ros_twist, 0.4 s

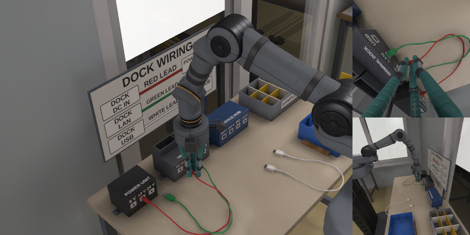R 619 31 62, 1 -1 -100, -99 -15 0, 15. Base. Camera -48 754 1039, 56 -56 -61, -74 -67 -7

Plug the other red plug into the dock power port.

twist: {linear: {x: 0.023, y: 0.004, z: -0.030}, angular: {x: 0.01, y: 0.01, z: 0.11}}
gripper: {position: 0.007}
cmd_vel: {linear: {x: 0.000, y: 0.000}, angular: {z: 0.000}}
